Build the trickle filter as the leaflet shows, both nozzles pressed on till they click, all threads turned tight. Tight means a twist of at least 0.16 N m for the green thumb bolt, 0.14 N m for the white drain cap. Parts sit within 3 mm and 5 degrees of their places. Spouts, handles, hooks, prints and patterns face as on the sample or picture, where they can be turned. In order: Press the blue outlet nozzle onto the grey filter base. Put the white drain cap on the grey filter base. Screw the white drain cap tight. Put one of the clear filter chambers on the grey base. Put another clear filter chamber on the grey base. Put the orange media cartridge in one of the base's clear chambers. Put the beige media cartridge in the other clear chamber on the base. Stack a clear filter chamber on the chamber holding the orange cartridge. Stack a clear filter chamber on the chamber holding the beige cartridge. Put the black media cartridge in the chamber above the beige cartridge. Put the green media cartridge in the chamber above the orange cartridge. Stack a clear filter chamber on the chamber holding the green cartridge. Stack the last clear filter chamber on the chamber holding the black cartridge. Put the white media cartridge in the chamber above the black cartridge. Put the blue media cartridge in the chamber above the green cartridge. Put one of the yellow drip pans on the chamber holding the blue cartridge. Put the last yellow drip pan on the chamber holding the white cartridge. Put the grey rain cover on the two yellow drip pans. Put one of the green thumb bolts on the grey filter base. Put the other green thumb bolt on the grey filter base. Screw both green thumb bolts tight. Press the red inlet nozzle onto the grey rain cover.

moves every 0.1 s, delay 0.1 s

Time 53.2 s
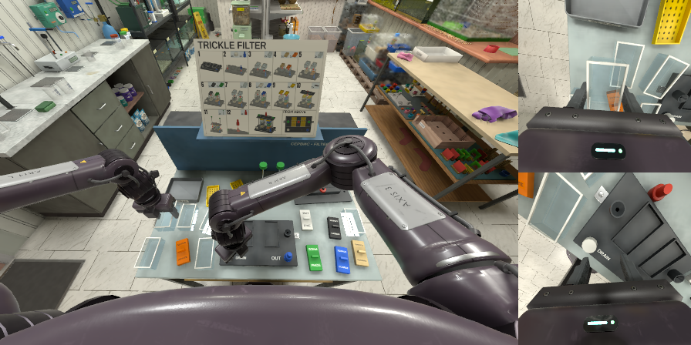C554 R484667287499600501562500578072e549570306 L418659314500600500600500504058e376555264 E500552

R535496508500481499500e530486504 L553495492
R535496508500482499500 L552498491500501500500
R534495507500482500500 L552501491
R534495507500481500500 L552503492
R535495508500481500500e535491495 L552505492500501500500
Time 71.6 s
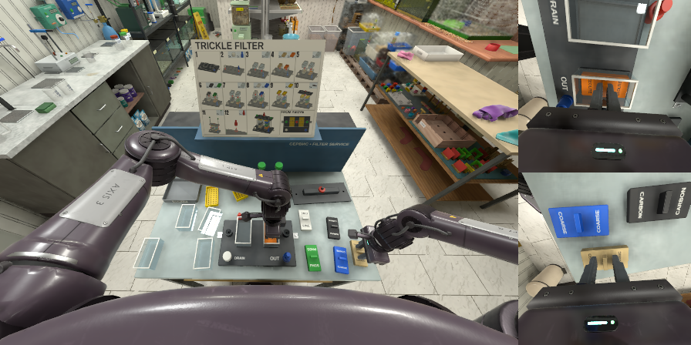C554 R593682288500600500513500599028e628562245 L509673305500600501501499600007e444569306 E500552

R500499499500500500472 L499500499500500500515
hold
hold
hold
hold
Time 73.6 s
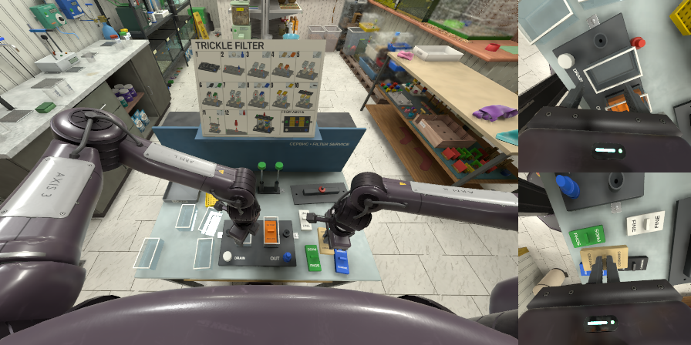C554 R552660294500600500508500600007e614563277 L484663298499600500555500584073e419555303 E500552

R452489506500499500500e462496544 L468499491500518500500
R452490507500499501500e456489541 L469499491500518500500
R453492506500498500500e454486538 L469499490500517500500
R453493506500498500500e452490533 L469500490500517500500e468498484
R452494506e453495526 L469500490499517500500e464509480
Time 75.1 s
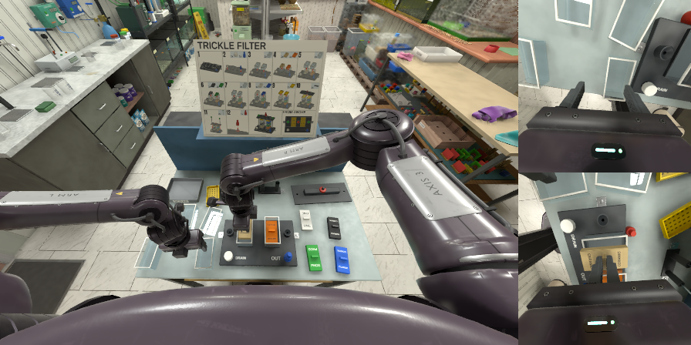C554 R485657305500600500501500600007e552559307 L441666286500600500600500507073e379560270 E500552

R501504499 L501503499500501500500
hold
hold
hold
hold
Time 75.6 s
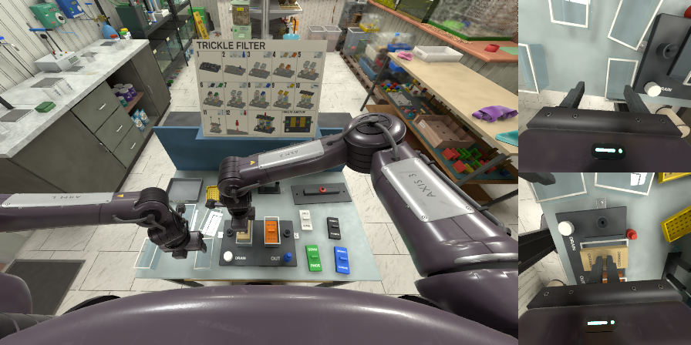C554 R484659305500600500501500600007e551560307 L440667286500600500600500506073e378560269 E500552

hold
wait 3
R503499499 L503499499
hold
hold
hold
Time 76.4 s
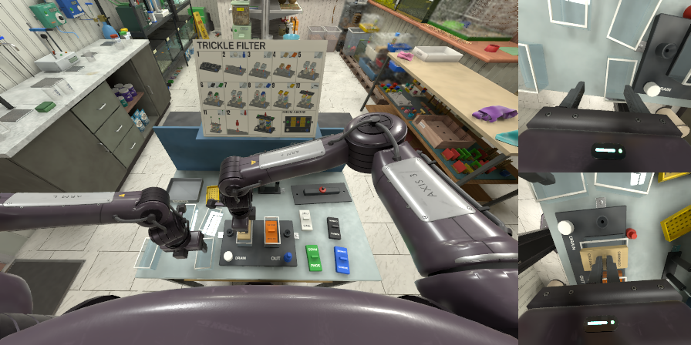C554 R485659305500600500501500600007e552560307 L441667286500600500600500506073e379560270 E500552

R501500498
hold
R501502499
R500506499
R500511499
R500514499
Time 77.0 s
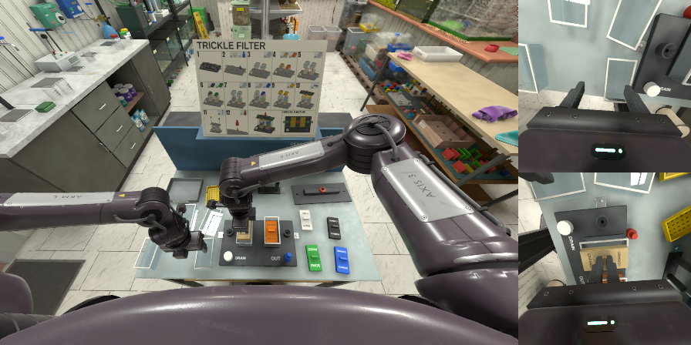C554 R484661305500600500501500600007e551562307 L441667286500600500600500506073e379560270 E500552

R501517499500500501500
R501520499
R501518499
R501513499
R501509498
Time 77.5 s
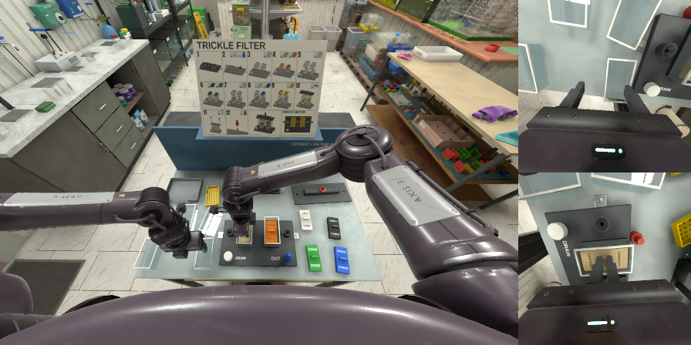C554 R484671305500600500501500600007e550568306 L441667286500600500600500506073e379560270 E500552

R501507499501500500515
R501504499
hold
hold
R501499499
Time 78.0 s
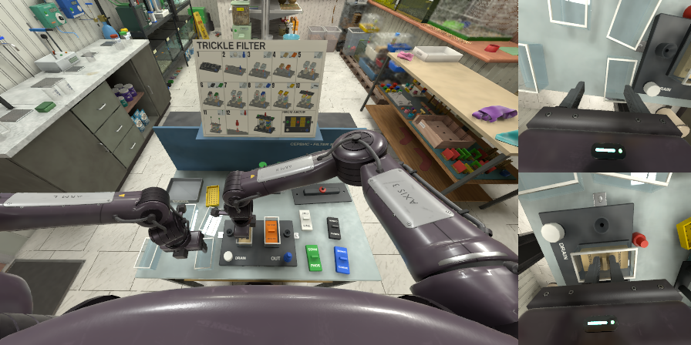C554 R484674305500600500501500600022e549569306 L441667286500600500600500506073e379561270 E500552

R501490499 L506497499
R501479499 L512494499
R507476500e508484503 L515494499
R515479500500501500506e514483503 L514496499
R529487501 L512499498
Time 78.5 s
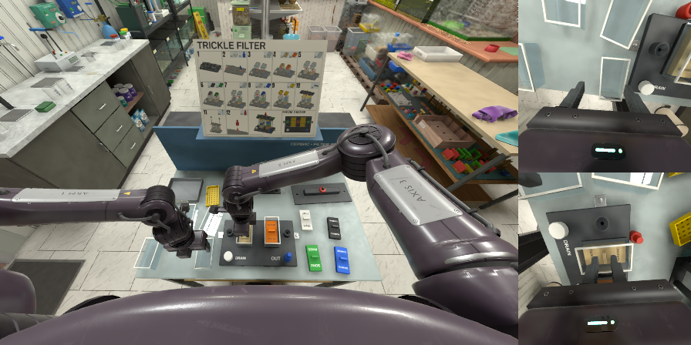C554 R486665305500600501501499600022e554563307 L445665286500600500600500506073e382561275 E500552

R542496502500502500500 L510502498
R551500503 L506504499
R555500503499502500500 L503504499
R556500503500502500500e548490488 L501503499
R555501503500502500500
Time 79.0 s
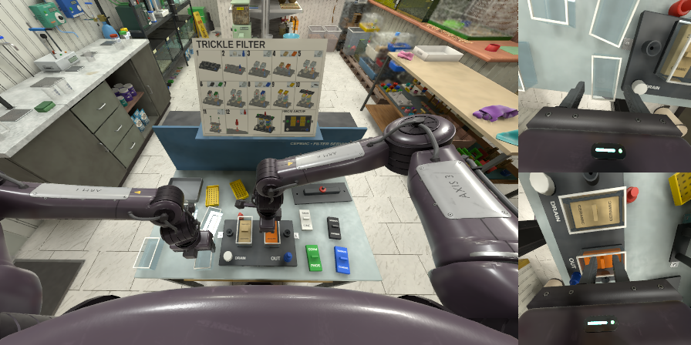C554 R511663307499600500505500600028e579558303 L448667285500600500600500506073e383562277 E500552

R555500503500502500500
R555500503500502500500
R555501503500502499500
R555501503500502499500e537493473
R555500503500502500500e537495468
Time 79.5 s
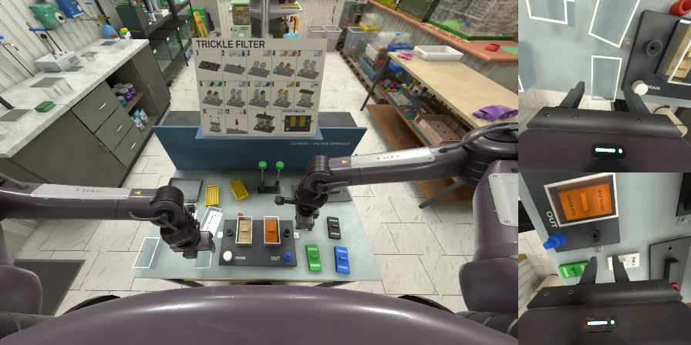C554 R541664310500600500508500600028e604554290 L448667286500600500600500506073e383562277 E500552

R555500504500502500500e536502463
R553501503500502500500
R550500503500502500500
R541502503500502499500
R531506502e509506484
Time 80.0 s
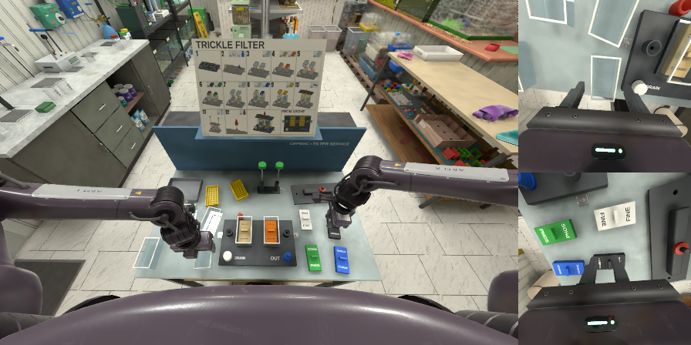C554 R570664312499600500512500599028e619555271 L448667286500600500600500506073e383562278 E500552

R517509500e505507492
R506509499500501500500e500507499
R500505500e498504503
Re498502503
hold
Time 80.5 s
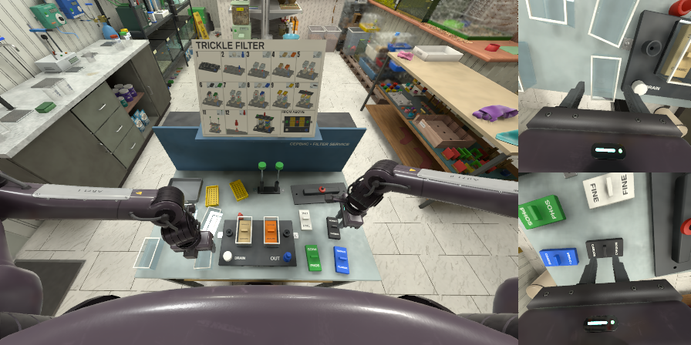C554 R576669313499600500513500599028e620558269 L448667286500600500600500506073e383562278 E500552

hold
hold
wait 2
R498499499 L499500499
L498500499
hold
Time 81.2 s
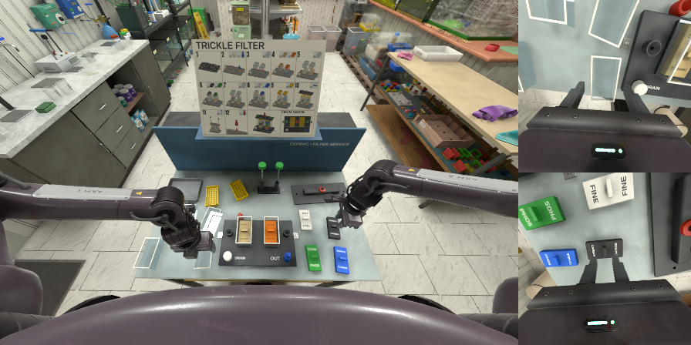C554 R576669313500600500513500599028e620558269 L448668286500600500600500506073e383562277 E500552

R499500499
hold
L500500499
L500505499
L500513499501499500500
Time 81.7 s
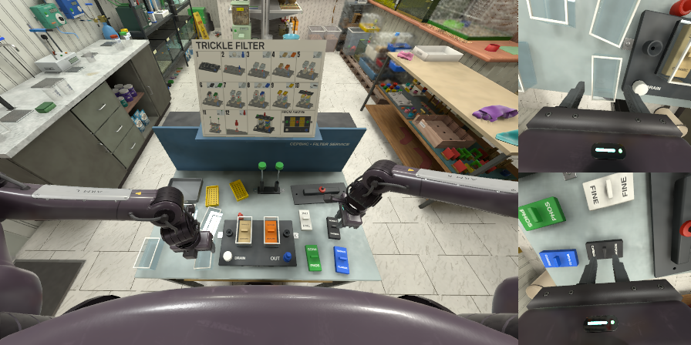C554 R576669313500600500513500599028e620559269 L448669286500600500600500506073e383563277 E500552

L500517499
L499517499
L500517500
L500516500500500500500
L499512499
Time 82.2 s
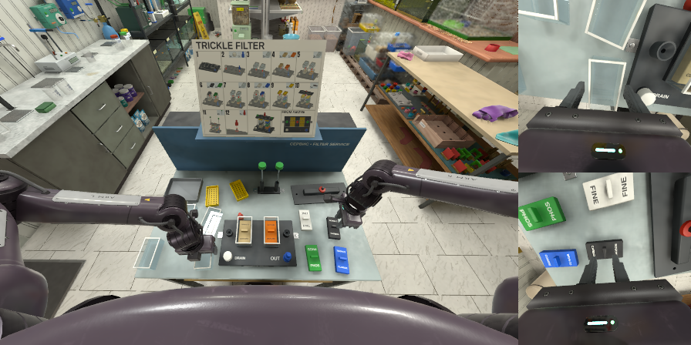C554 R576669313500600500513500599028e620559269 L448678286500600500600500507073e385568279 E500552

L500507499
L500503498
L500501499
hold
L499499499500500500481
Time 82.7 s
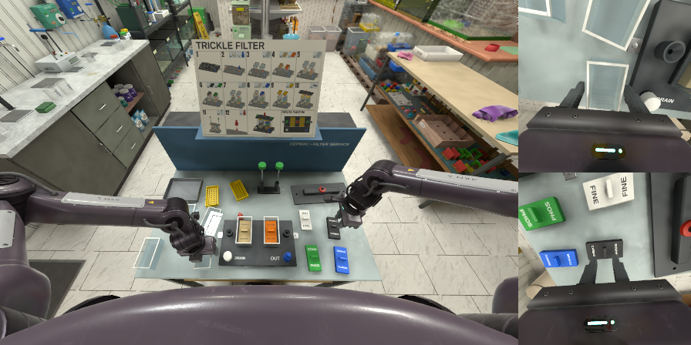C554 R576669313500600500513500599028e620559269 L448680286500600500600500507073e386569279 E500552

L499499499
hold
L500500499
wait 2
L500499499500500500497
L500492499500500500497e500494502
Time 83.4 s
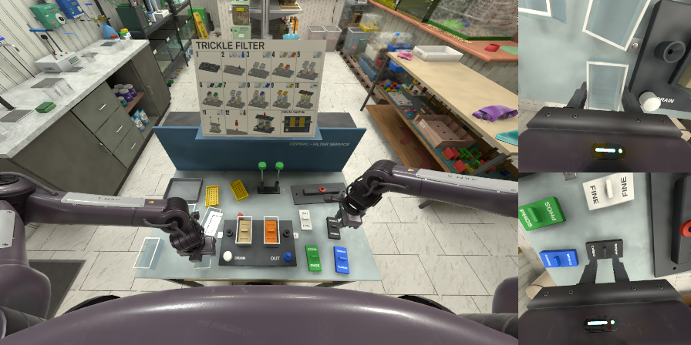C554 R576669313500600500513500599028e620559269 L448680286500600500600500507057e386569279 E500552

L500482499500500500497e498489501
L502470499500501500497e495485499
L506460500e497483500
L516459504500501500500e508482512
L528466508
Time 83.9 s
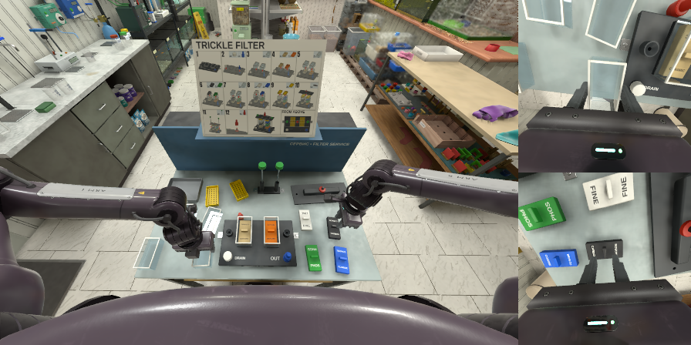C554 R576669313500600500513500599028e621558269 L452663287500600501600500505057e386560281 E500552

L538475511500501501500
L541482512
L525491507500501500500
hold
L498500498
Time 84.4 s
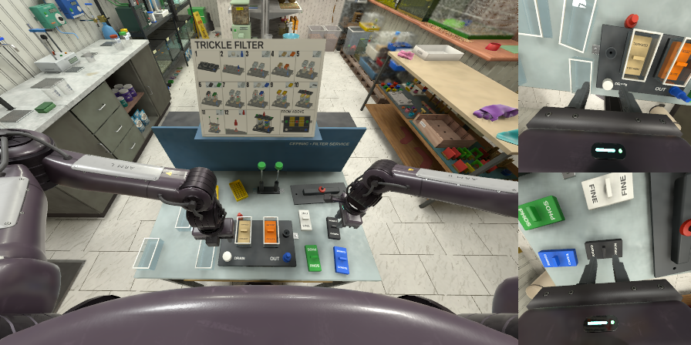C554 R575669313499600500513500599028e619558268 L466655291499600500600501504054e397558292 E500552

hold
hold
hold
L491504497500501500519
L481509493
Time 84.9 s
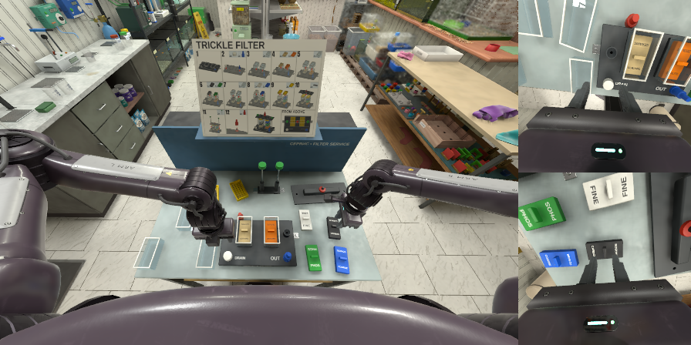C554 R576669313499600500513500599028e620558269 L464656291500600500600500503054e396558291 E500552

L472513489500501500500
L468516488500502500500
L472517490500502499500
L481516493500502499500
L490513496
